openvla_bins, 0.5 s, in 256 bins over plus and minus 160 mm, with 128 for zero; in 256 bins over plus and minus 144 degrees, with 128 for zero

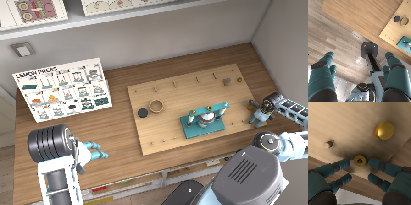R 564 102 1267, 4 49 87, 71 -62 32, 33, tips 18 -25 109, 19 25 109, -19 25 109, -19 -25 110. L -202 181 650, 0 46 89, 72 -61 32, 112, tips 19 66 131, 19 -66 131, -19 -66 131, -19 66 131. Base. Camera 2047, 0 -46 -89

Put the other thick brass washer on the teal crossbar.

128 128 128 128 128 128 38 128 135 128 128 121 128 128 121 128 128 134 128 128 128 128 128 128 128 255 128 128 128 128 128 128 128 128 128 128 128 128 128 128 128
